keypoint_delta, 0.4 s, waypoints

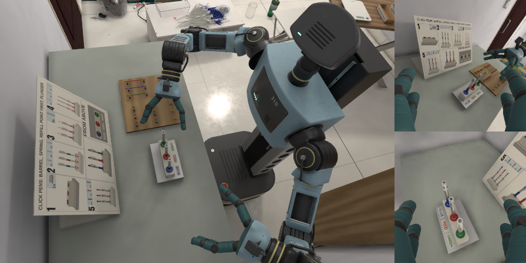R -26 668 370, -9 59 -80, -99 0 12, 112, tips 18 -65 131, 19 64 132, -19 65 132, -19 -65 132. L 107 569 72, -79 30 54, 45 -32 83, 112, tips 19 66 131, 19 -66 131, -19 -66 131, -19 66 131. Base. Camera 875, 11 88 45, 99 -12 0

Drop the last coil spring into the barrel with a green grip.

R509507514462497495511508514t500514499i500486499m500486499r500514499 L500500500500500500500500500 B500500500
